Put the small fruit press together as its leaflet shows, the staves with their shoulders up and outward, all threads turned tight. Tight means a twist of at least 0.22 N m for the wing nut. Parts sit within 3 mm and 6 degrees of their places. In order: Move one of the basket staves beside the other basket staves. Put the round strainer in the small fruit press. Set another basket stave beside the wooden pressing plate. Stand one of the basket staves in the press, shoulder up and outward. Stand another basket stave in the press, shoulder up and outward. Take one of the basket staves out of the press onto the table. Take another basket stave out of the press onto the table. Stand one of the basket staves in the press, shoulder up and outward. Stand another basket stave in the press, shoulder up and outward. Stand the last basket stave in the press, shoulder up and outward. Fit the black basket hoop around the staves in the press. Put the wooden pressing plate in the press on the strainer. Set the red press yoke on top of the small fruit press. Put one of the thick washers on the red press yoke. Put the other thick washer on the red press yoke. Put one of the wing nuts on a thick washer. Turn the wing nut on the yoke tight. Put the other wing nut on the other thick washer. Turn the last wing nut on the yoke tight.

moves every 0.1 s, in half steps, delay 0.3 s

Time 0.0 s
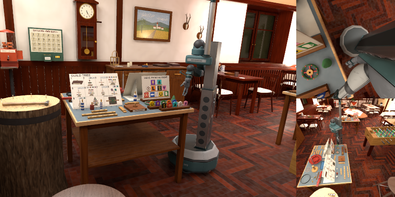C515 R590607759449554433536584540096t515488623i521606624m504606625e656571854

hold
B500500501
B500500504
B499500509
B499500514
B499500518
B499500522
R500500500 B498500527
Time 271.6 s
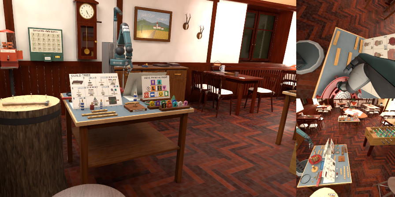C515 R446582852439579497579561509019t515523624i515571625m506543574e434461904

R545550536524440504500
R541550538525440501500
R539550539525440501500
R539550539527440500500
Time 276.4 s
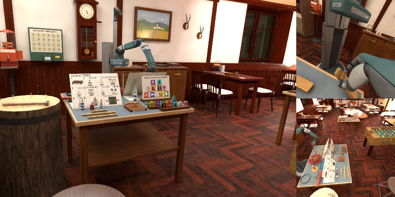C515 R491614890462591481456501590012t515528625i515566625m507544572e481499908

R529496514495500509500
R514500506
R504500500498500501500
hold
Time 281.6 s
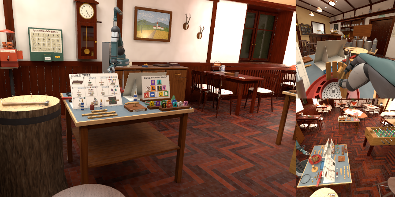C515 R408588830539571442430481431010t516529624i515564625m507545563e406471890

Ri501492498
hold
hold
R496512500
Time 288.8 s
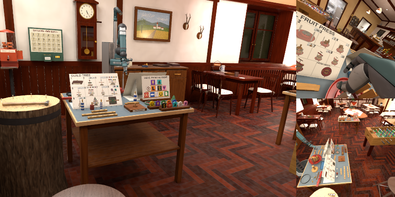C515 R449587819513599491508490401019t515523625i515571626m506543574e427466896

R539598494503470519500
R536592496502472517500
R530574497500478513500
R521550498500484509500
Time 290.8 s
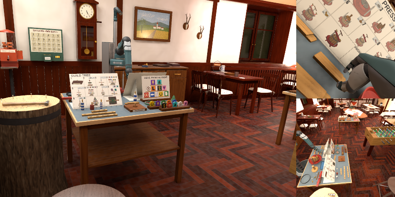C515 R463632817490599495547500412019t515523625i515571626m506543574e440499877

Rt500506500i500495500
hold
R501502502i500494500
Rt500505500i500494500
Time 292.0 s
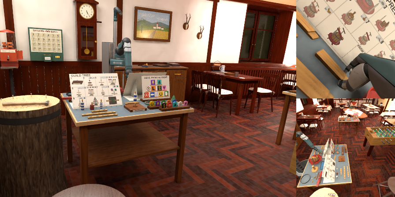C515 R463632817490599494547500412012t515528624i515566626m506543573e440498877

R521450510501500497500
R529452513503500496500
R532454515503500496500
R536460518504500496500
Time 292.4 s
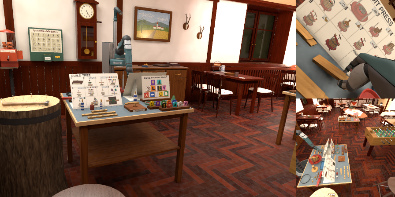C515 R465623818491599495547500412012t515528624i515565626m506543571e440490881

R541466520504500494500
R545472523504500494500
R547476524504500494500
R547482524504500494500
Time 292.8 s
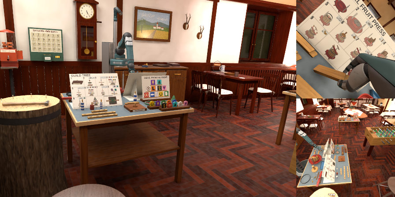C515 R472614822494600497547500412012t515528624i515565626m506543571e443483886

R550488524503500492500
R551496526503500492500
R550500524504500494500
R541504520504500494500
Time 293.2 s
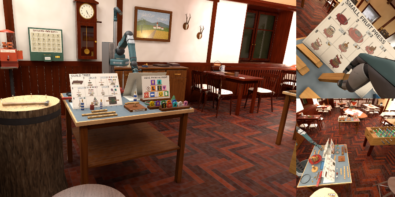C515 R482609827499600500547500412012t515528624i515565626m506543571e447480890

R530506516
R516506510
R509506505502500499500
hold
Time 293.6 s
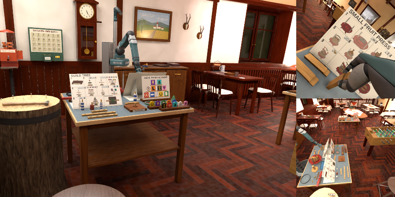C515 R491609832504600502547500412012t515527624i515565625m506543570e451480892

R502506504
hold
R496494497500502500500t501508498i501493498
R488472490502506499500t501515496i502487496m500501499
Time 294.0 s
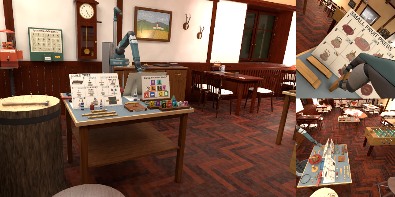C515 R493609832504600502547500412012t515527624i515565625m506543570e451480892

R469454473500512496500t502518495i503484495m500500497
R445450451496520493500t501511498i501490498
R427454438497526490500t501508498i501492498m500500497
R422458436497530490500m500500497
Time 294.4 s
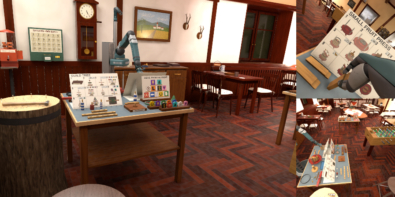C515 R491605831505600502544500410010t515529624i515565625m506544570e448477894

R416458439496528491500t501509498i501490497m500500497
R411460441496528491500m500500497
R410460444496528491500t501509498i501492498m500501498
R409460447496528491500
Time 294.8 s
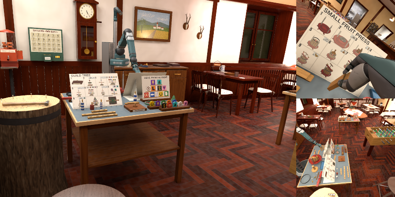C515 R477595818512599498526495403011t515529624i515565625m506544566e438473892

R407460452496528491500m500501499
R405460456494526492500
R402462459494526492500t501510498i501491498
R401462462494526492500
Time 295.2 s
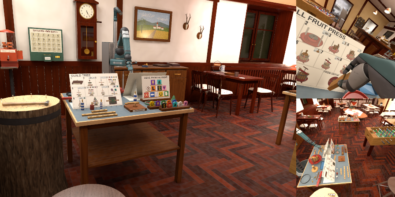C515 R459587806519598492504491400011t515528624i515565625m506544563e429470892

R400460465494526492500
R397462468494526492500t501508498
R397462473494526492500
R397462477492526493500
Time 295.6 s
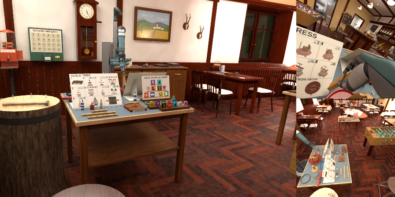C515 R439578796523596484484488402011t515529624i515565626m506545563e420467893

R396462480492526493500
R395464482492524493500
R394462488492524493500
R393462490492524493500t501510497
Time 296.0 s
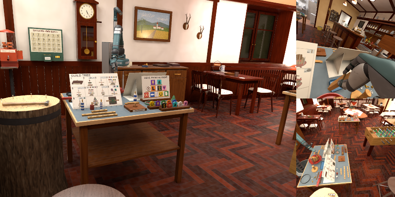C515 R418570790525594475465485408011t515529624i515565626m506545563e412465895

R394462494492524493500
R394464499493524495500i502490497
R394466501493524495500
R394464506492524493500
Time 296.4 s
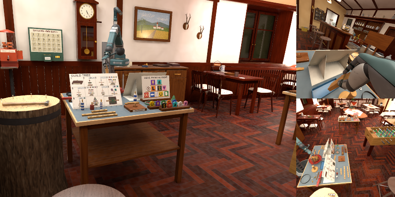C515 R396562786525590465447482417011t515529624i515565626m506545563e405464897

R397466508491522495500
R404466509491520495500
R428476509494516496500
R463490507t500509498i501492498
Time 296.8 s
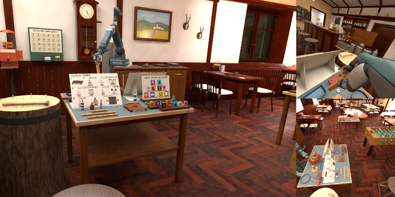C515 R374554786523587456432481429011t515529624i516565625m506545563e398463900

R490498503
hold
hold
hold
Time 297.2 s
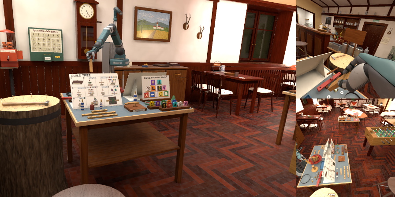C515 R362550786520585451426481436011t515529624i516565625m506545563e395463901

hold
B500500506
B500500519
R502500499 B500500534
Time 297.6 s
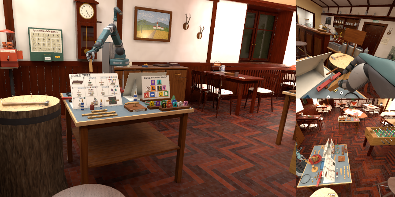C515 R362550786520585451426480436011t515529624i516565625m506545563e395463901

B500500546
R503500501 B500500556
R503498501 B500500565
B500500571
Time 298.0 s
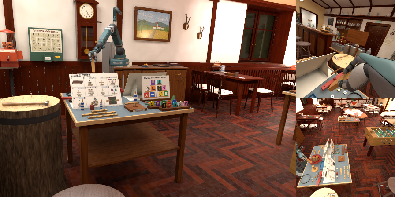C515 R374550784523585453431480431011t514529624i516565625m506545563e400463901

Rt502509498 B500500575
B500500575
B500500574
B500500569
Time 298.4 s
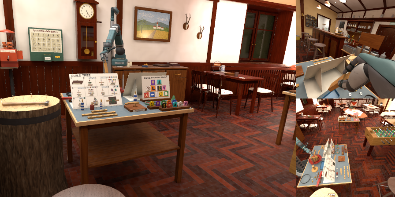C515 R408550783532585458446480418011t515529624i516565625m506545563e411463902

B500500563
B500500554
R500500500 B500500542
B500500529
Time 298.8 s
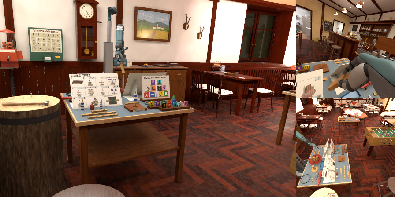C515 R445550788541585466465480408011t516529624i516565625m506545563e422463906

R500500500 B500500516
R497500499 B503500505
B511500499
B522500498
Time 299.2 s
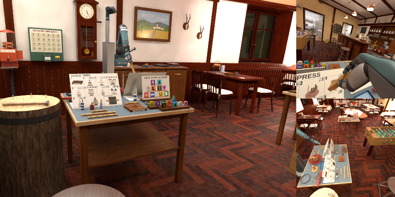C515 R463550795544585471476480405011t516529624i516565625m506545563e426463908

B534500499
B544500500
B552500500
B559500501
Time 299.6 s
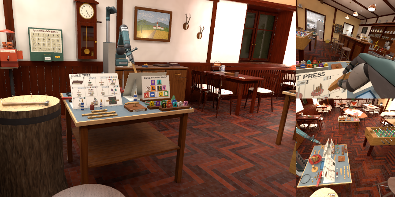C515 R469550797544585471476480405011t516529624i516565625m506545563e434463912

B564500501
B566500500
B565500500
B563500500
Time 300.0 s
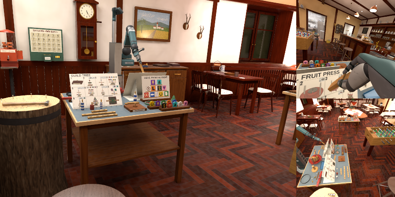C515 R490550808544585471476480405011t516529624i516565625m506545563e456463923

B559500500
B552500500
B543500500
B533500500
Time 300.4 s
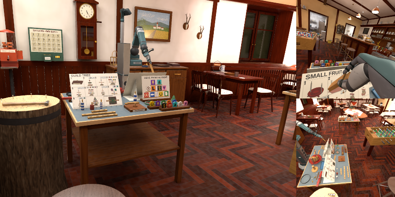C515 R515550820544585471476480405011t516529624i516565625m506545563e481463935

B522500500
B510500500
B502500495
B500500484
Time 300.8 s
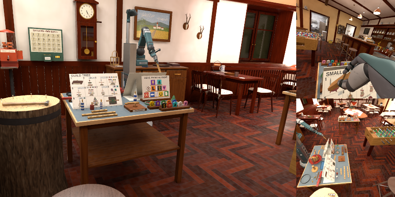C515 R531550828544585471476480405011t516529624i516565625m506545563e494463942

B500500470
R501500502 B500500457
B500500446
B500500436
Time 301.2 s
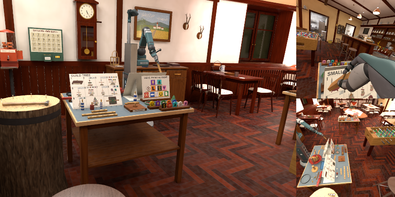C515 R527550827543585470473480406011t516529624i516565625m506545563e493463941

R499498498 B500500430
R500498500 B500500426
B500500424
R498500501 B499500426
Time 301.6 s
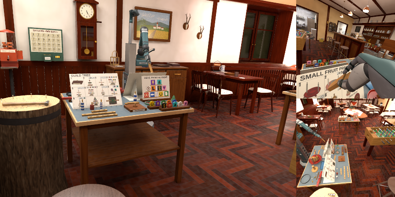C515 R499550819537585463457480412011t516529624i516565625m506545563e484463937

B500500429
B500500435
B500500444
B500500455
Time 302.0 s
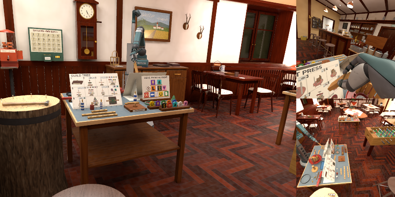C515 R460550816528585455439480424011t516529624i516565625m506545563e472463935

R500500500 B500500467
B500500480
R502498499t500508498
R502498499
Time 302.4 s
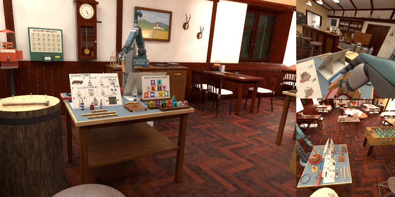C515 R433550820521585452427480434011t516529624i516565625m506545563e464463935

hold
hold
hold
R492528497501500502500
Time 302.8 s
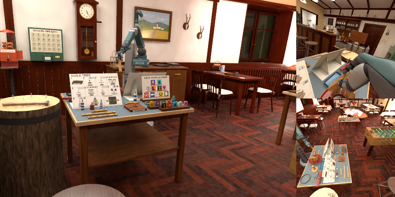C515 R429550820520585451426480436011t515529624i516565625m506545563e463463935

R486556494504500503500
R480572492504500503500
R479576493502500504500
R479576493502500504500
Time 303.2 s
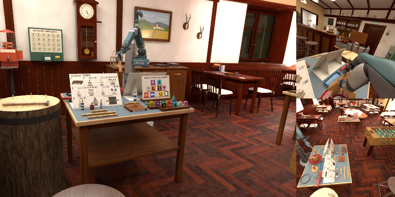C515 R429554820519585452426480435011t515529624i516565625m506545563e462466932

R479576493504500503500
R479578493504500504500
R477576494
R476576496502500504500t500509498i501490497
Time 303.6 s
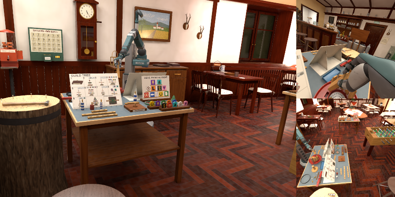C515 R424570818518587454427480435011t515529624i516565625m506545563e458475924

R478574495504500503500i501491498
R487562495
R494550496501500502500
R500540496
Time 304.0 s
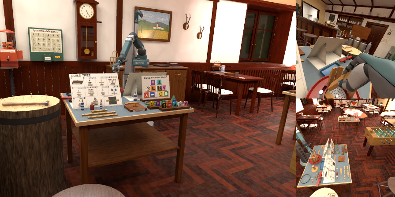C515 R419587817515589456428480434011t515529624i515565625m506545563e453487918

R503536496498500501500t501508498
R504522498
R504508498t501506498i501494498
R513498489499500498500t499498502i499501502m500499512
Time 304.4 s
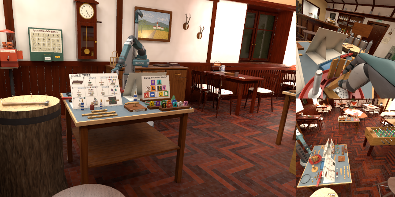C515 R418597815515589457428480434005t515532623i516561625m506545563e452494914

R512496488t499497502i499502502
Rt499497502i499502502
Rt500502501i500496501
R500500500500500500500t500504500
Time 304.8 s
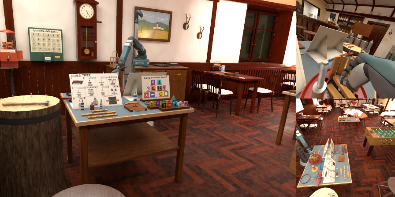C515 R420599814516588456428480433000t515537623i516556624m507543568e453495913

R500500500t500504500i501493499
R500502504499502498500t501500500i500501499
R496504515496506496500t500499500
R494510528490510494500t500496500i499508500
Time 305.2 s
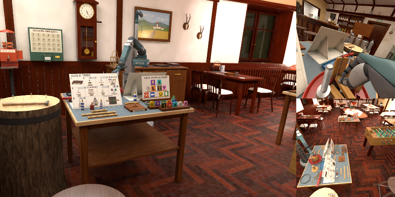C515 R420599813516588456428480433000t515537624i516555626m506544575e453495913

R494514532488512490500
R494514532488512490500t500494500i499506500
R494514534488512490500
R494514534488512490500t500494500i499506500
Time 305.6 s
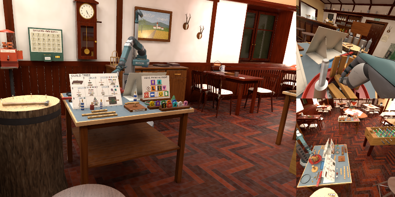C515 R419600817517586451424480438000t515536624i516557625m506544575e452494914

R494514532488512490500
R495514531488512490500t500494500i500506500
R495514531488512490500t500496500
R495514531488510490500t500495500i500505500
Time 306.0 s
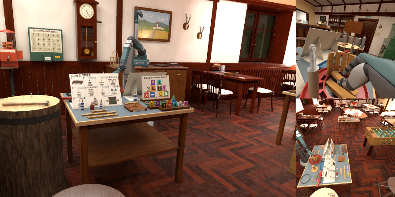C515 R418603824518580442417481447008t515530624i515563625m507544575e450495915

R497512526489510492500t500497500
R498508519493506495500
R497504513496504496500
R498504510496504497500
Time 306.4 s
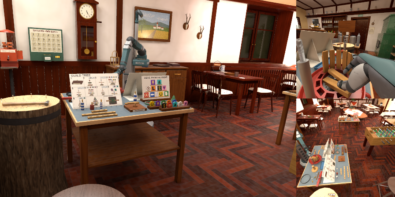C515 R417606830519573434412483456016t515525624i515569625m507544575e448496915

hold
hold
hold
hold
